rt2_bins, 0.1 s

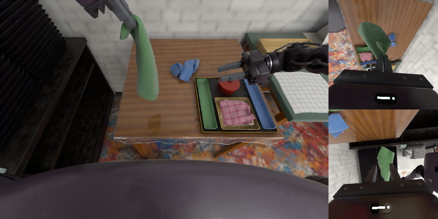R 462 -209 913, 0 95 -31, -100 0 0, 36. L 451 79 1093, 33 -36 -87, 94 6 33, 3. Base. Head 0 60. Camera 121 -1 1251, 50 0 -87, 0 -100 0

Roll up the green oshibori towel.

0 128 128 128 128 128 128 173 128 128 128 128 128 128 246 128 128 128 128 128
